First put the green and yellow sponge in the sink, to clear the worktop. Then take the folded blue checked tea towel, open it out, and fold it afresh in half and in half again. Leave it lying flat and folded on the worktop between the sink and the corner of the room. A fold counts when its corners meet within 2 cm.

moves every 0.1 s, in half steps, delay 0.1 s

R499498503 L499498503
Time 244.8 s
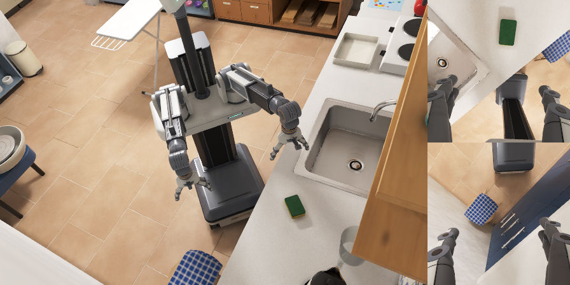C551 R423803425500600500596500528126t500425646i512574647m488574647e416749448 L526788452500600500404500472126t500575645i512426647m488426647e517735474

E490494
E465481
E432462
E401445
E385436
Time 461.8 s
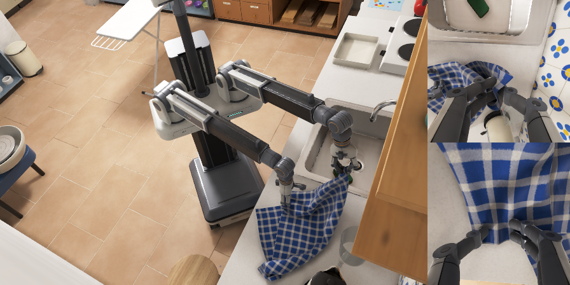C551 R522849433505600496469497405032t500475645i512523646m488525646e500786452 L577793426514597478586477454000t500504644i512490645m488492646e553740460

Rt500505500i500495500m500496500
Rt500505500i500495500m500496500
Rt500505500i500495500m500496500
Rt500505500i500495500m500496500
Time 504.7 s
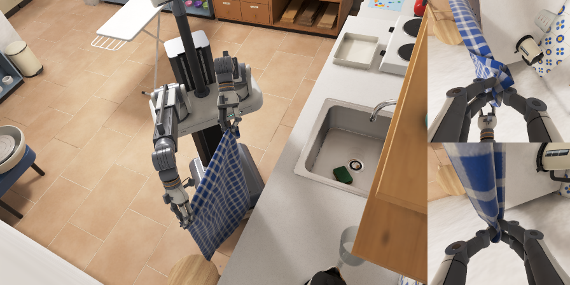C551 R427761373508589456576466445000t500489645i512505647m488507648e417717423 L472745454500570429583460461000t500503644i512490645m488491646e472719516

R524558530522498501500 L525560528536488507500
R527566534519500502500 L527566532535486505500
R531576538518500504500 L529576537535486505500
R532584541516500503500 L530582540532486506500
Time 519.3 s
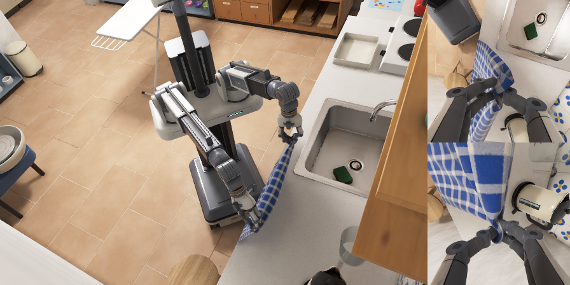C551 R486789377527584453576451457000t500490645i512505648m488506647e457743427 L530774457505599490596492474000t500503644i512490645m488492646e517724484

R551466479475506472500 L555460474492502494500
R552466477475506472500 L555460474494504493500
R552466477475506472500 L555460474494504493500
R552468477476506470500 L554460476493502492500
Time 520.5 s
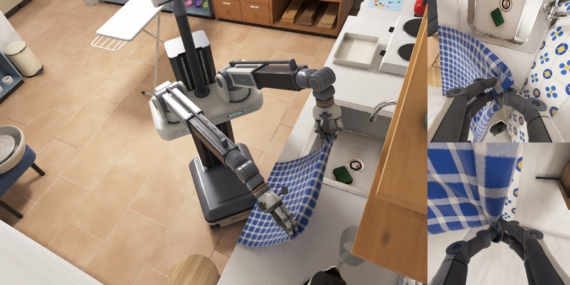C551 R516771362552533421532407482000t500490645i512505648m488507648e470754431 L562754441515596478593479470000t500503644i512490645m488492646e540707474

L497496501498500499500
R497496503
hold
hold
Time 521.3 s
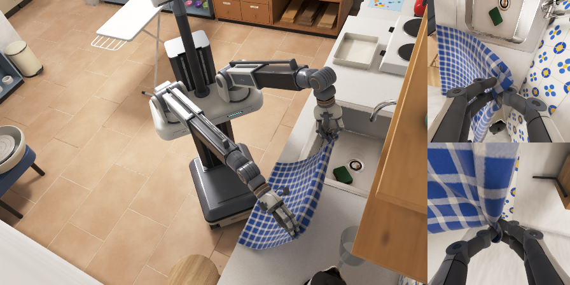C551 R517773362552531420530406483000t500490645i512505648m488507648e470758431 L563756441515596477593478470000t500503644i512490645m488492646e541709473

R504558506503498503500 L516566489504504502500
R504566506503498503500 L517574490504504500500
R504566506503498503500 L520574489504504500500
R506566507503498503500 L518574488504504502500
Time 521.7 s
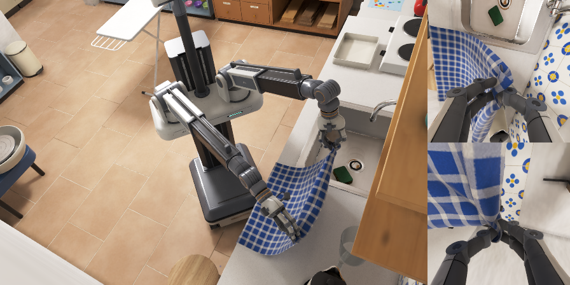C551 R518784363552533421532407482000t500490645i512505648m488507648e471765431 L566768439514597479592480467000t500503644i512490645m488492646e544719471

R506566507503498503500 L518574488502504501500
R503566508503500503500 L518574488502504501500
R503564508503500503500 L516574488504504500500
R505560509503498503500 L516574488504504500500
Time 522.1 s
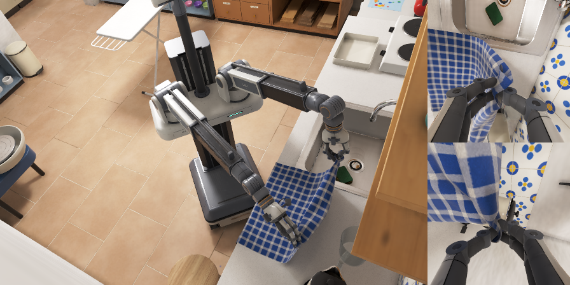C551 R519800364552537423535408480000t500490645i512505648m488507648e472778432 L571786436512598482592482464000t500503644i512490645m488492646e550735466

R505560509504496506500 L516574488503504499500
R505556509506498507500 L516574488501506498500
R505554509506498507500 L515574487
R502552510506498507500 L515574487501506498500
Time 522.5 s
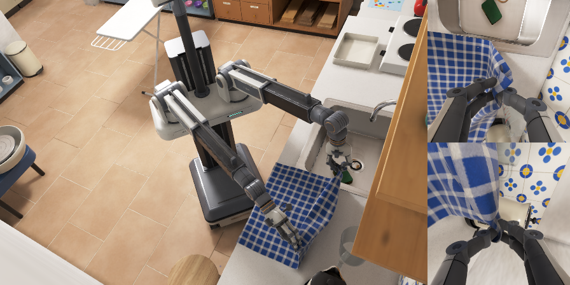C551 R520811365552540425539410479000t500490645i512505648m488507648e473785432 L574800433512598483590482461000t500503644i512490645m488492646e552745464

R502554510506496507500 L514574489501506498500
R501552512506496507500 L510576491500506500500
R499552513506498507500 L505576494500504500500
R495550511506498507500 L500576496502504501500
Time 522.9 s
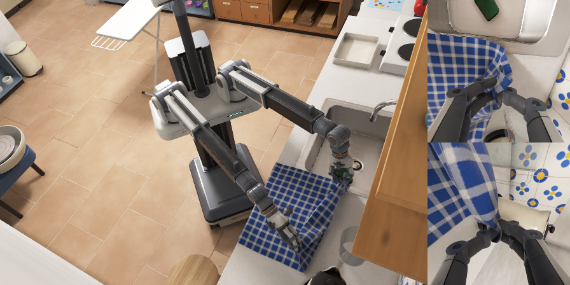C551 R521823367551546427544413476000t500490645i512505648m488507648e475792432 L577817430512598484589482457000t500503644i512490645m488492646e555759461

R493546510506498507500 L495576498502504501500
R491544509504498506500 L491570500502504501500
R491538509504500506500 L490562502502504501500
R491528509502500505500 L492548503
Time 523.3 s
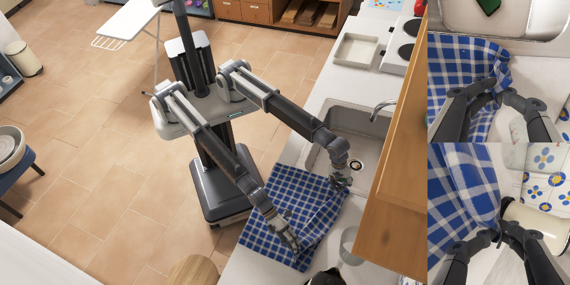C551 R520834369550551430548416473000t500490645i512505648m488507648e475798432 L577833430511598485587483454000t500503644i512490645m488492646e555773460

R495520506 L495534502502502501500
R498510505 L495516502
R499500502502500501500
hold
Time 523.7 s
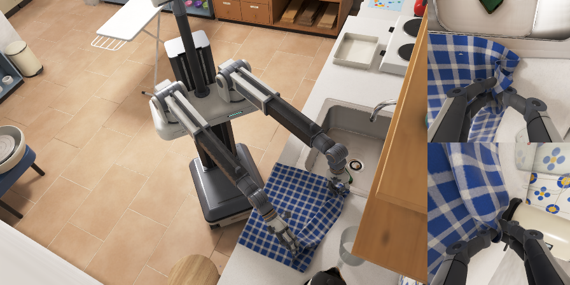C551 R519839370548553430550418473000t500490645i512505648m488507648e475802433 L575841430510598486587485453000t500503644i512490645m488492646e555780460

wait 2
Rt500526485i500478487m500478488 Lt500478486i500517492m500519490
Rt500508494i500496495m500496495 L499498502t500497496i500502498m500503497
Rt500484500i500520499m500518499 Lt500522501i500484501m500482500
Rt500474501i500527499m500526499 Lt500531502i500476501m500475500
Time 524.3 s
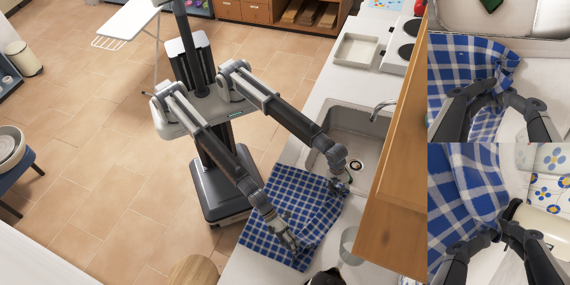C551 R519839370548554431550418472000t500490644i512507647m488508647e475801432 L575841430510598486587485453000t500504643i512489645m488491646e555780460

Rt500471501i500531499m500529500 Lt500535502i500474501m500471500
Rt500483501i500519500m500519500 Lt500520501i500485501m500483501
Rt500494500i500508500m500508500 Lt500507500m500493500
hold
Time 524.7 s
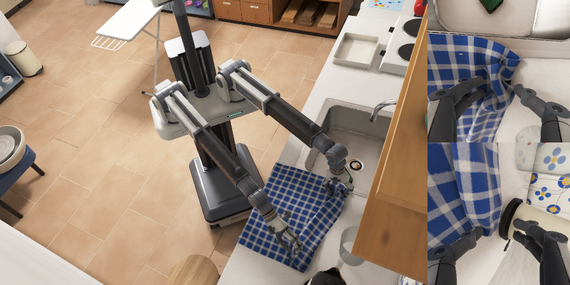C551 R519839370548554431550418472053t500464645i512534646m488533646e475801432 L575841430510598486587485453053t500536645i512466646m488466646e555780460

Lm500501500
Li500501500
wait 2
R488480508499500502500 L496478505
R475462513502500505500 L492456507
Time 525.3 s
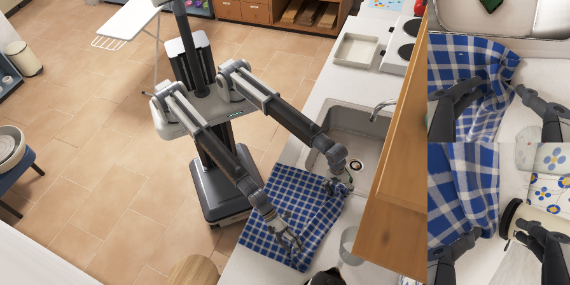C551 R519839370548554431550418472055t500463645i512535647m488535647e475801432 L575841430510599486587485453054t500536645i512465647m488465646e555780460

R456440520505500509500 L485434515
R446434524508498512500 L474426524
R446446524514496517500 L452442538504500502500
R449468521521496522500 L433466551508500506500
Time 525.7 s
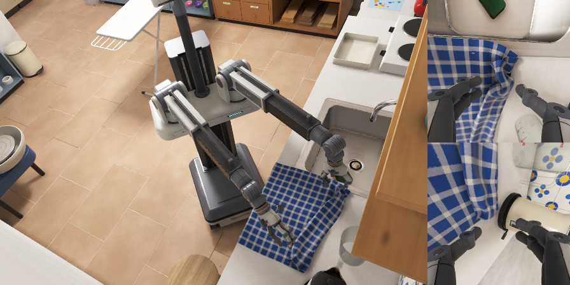C551 R509827375544562435558425468055t500463645i512535647m488535647e467787435 L570828435509599486587485453054t500536645i512465647m488465646e550768464

R450486519522496523500 L423486560510500507500
R450494519522494523500 L419494563510500507500
R449496521522494523500 L419498564510500507500
R450498519522494523500 L419498563510500507500
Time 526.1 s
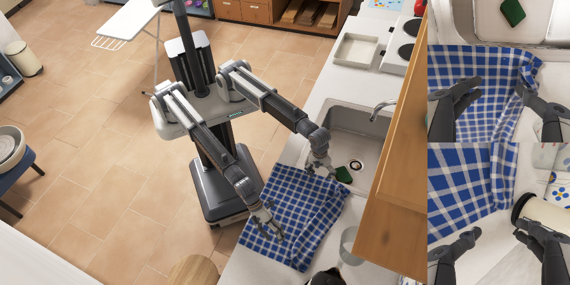C551 R500826378536576445569439461055t500463645i512535647m488535647e465780433 L556826445506600492587491452054t500536645i512465647m488465647e540767471

R452500520522494523500 L419500563510500507500
R452504520522494523500 L418502562508500506500
R444510523524496524500 L420510561506500505500
R436518526525496522500 L422520562505500504500
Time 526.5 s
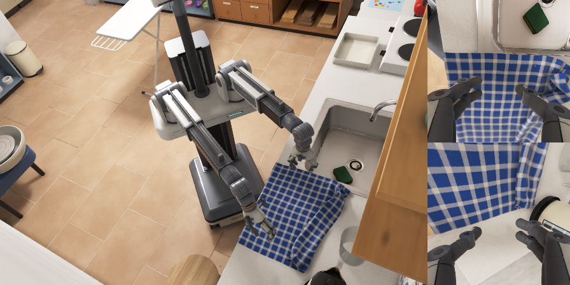C551 R488828383523590462580461455055t500463645i512535647m488535647e461773428 L537827460501600499588498452054t500536645i512465647m488465646e524768483

R430528528529496519500 L423532560
R432536529531496518500 L426538557
R436536526529496518500 L431538552
R443532525525496518500 L439534547
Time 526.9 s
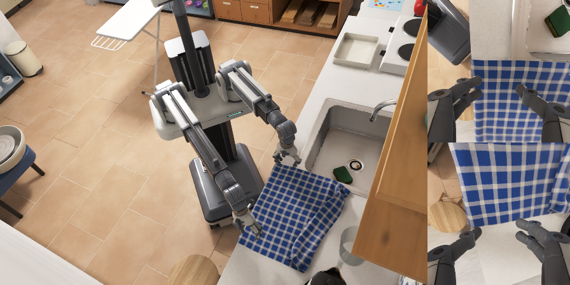C551 R476834388512597479585479452055t500463645i512535647m488535647e457774424 L524834470500600500588499452054t500536645i512465647m488465647e514773492

R454526519518498513500 L452526538
R467518514514498508500 L466518527
R483508510508498506500 L483508514
L493502506
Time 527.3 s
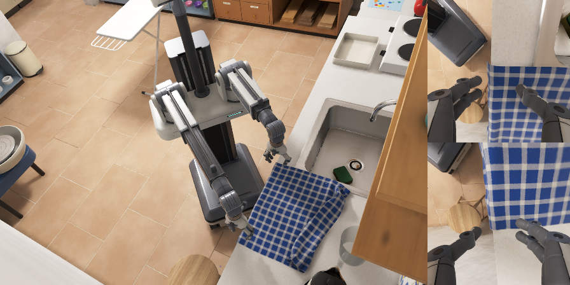C551 R467839392505600491588492452055t500463645i512535647m488535647e453778420 L515839477500600500588500452054t500536645i512465647m488465646e505778500

R499498502
hold
R499498502 L499498502
R498506504500500504500 L497506503501500503500
R498516505498500510500 L491516505503500503500
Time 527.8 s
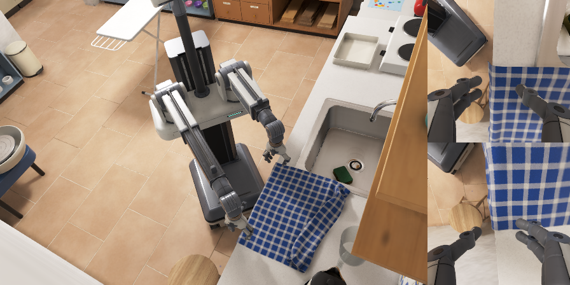C551 R467840392503600492588493452055t500463645i512535647m488535647e453779419 L515840477500600500588500452054t500536645i512465647m488465646e505779500

R497526507495502515500 L487530505504500506500
R498532510494502517500 L484536506503500508500
R497530507495500515500 L486532507503500508500
R498520505495500511500 L489522506
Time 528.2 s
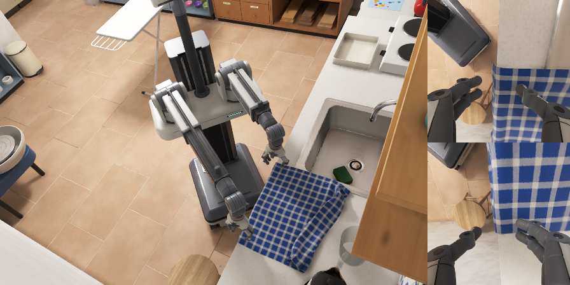C551 R466845393494599490588500452055t500463645i512535647m488535647e457783421 L512845478496600502588505452054t500536645i512465647m488465647e505783500

R498508504 L494510504501500503500
hold
hold
hold
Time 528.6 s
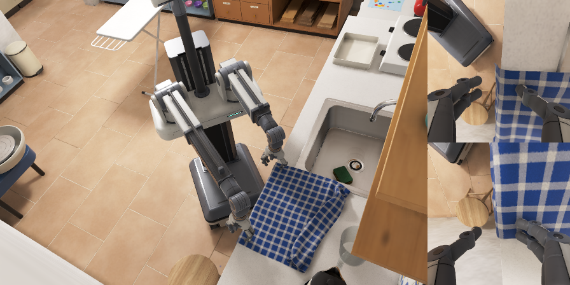C551 R466848393489599488587504452055t500463645i512535647m488535647e460786423 L511849478494600503587507452054t500536645i512465647m488465646e505785500

hold
R499498502 L497498501
L497500501
R497500501
L499500502
L499500502
hold
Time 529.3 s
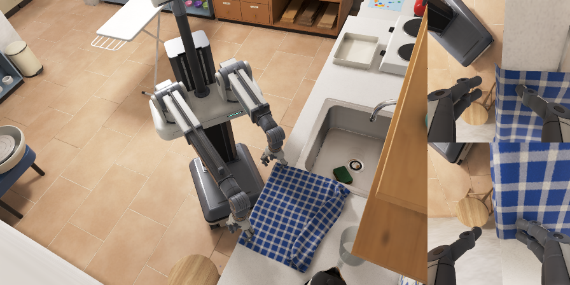C551 R465848393489599488587504452055t500463645i512535647m488535647e459786423 L511849478494600503587507452054t500536645i512465647m488465646e505786500

hold
R501498503503500503500
R501498503506500505500
L499500502
R499498502504500502500
